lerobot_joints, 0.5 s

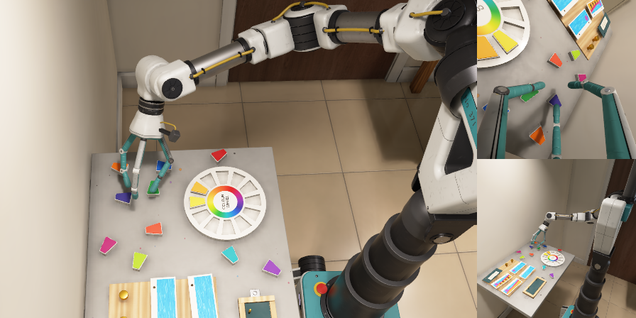R joints 40 41 -50 82 83 -63 3, 627 -172 66, 15 57 -81, 92 22 32, 56, tips 0 -34 200, 30 17 200, -30 17 200. Torso joints 449. Base. Camera 510 485 1251, -9 -53 -84, -100 3 9
{"j1.pos": 40.0, "j2.pos": 40.6, "j3.pos": -50.5, "j4.pos": 82.3, "j5.pos": 82.6, "j6.pos": -62.9, "j7.pos": 3.1, "grip.pos": 32, "thumb_x.pos": 0.0, "thumb_y.pos": -34.4, "thumb_z.pos": 199.6, "index_x.pos": 29.8, "index_y.pos": 17.3, "index_z.pos": 199.6, "middle_x.pos": -29.8, "middle_y.pos": 17.4, "middle_z.pos": 199.8, "t1.pos": 448.9, "forward.pos": 0.0, "left.pos": 0.0, "turn_left.pos": 0.0}

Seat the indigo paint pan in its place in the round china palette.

{"j1.pos": 48.6, "j2.pos": 29.1, "j3.pos": -50.1, "j4.pos": 56.4, "j5.pos": 89.3, "j6.pos": -69.6, "j7.pos": -16.0, "grip.pos": 32, "thumb_x.pos": 0.0, "thumb_y.pos": -34.4, "thumb_z.pos": 199.6, "index_x.pos": 29.5, "index_y.pos": 16.7, "index_z.pos": 199.7, "middle_x.pos": -29.7, "middle_y.pos": 17.5, "middle_z.pos": 199.8, "t1.pos": 448.9, "forward.pos": 0.3, "left.pos": -0.1, "turn_left.pos": 0.0}
